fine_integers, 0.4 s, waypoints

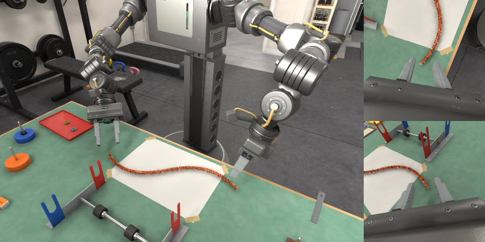R 668 197 869, 49 67 -56, 81 -59 1, 46. L 522 574 881, 28 -23 -93, -95 -23 -22, 40. Camera 959 753 1340, -63 -54 -56, -65 76 0
66762,19698,86873,-21881,-11124,-11695,4610,52239,57390,88073,23938,-19386,5786,3954

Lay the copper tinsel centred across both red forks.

68200,21701,83516,-21880,-11122,-11697,4610,53078,56670,83946,23966,-19446,5827,3954
